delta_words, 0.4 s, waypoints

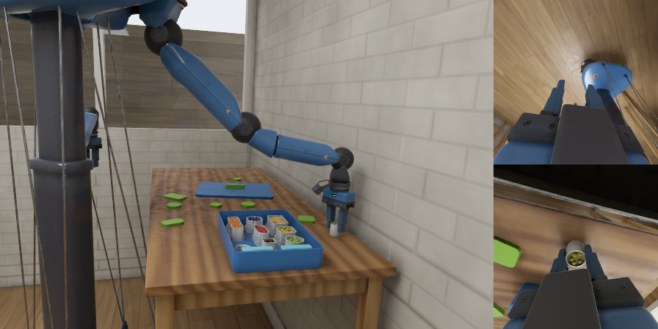R 308 403 1140, 0 100 0, 60 0 -80, 35. L -697 326 1638, 0 100 0, 90 0 -44, 42. Base. Camera 434, 1 18 98, 100 -4 0

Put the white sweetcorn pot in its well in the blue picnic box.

R up 7 tipaway 0 close 35 B500500500
